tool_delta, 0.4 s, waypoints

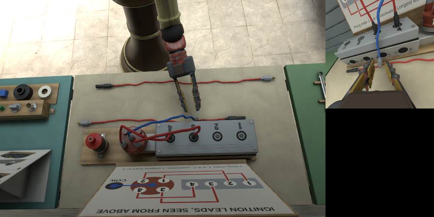R 54 815 303, 24 53 -81, -94 32 -7, 34. Camera 882, -6 94 34, 100 7 0

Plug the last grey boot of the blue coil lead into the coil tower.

R501501546501497501500
